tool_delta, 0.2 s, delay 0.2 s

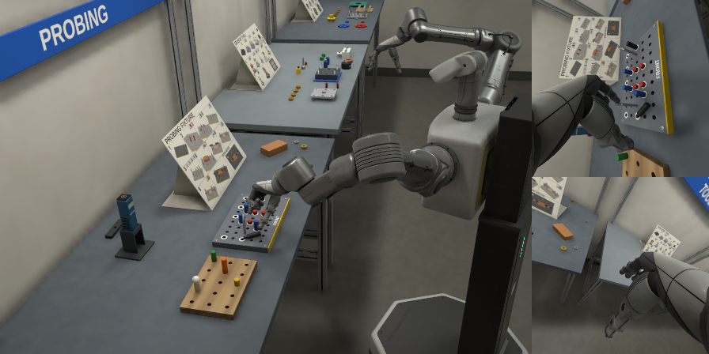R 448 703 2126, 0 100 0, -82 0 58, 104, tips 9 -10 133, 25 112 135, 7 113 135, -11 113 131. L -76 893 1362, -46 86 -20, 40 0 -92, 53, tips 11 -3 134, 16 -99 136, 7 -47 80, -11 -43 71. Base. Camera 1000, -3 48 87, 100 5 0

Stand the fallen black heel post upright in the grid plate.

R502501499500500500500 L521503542500500500501t500500500i500500500m500501499r500500500 B500500500
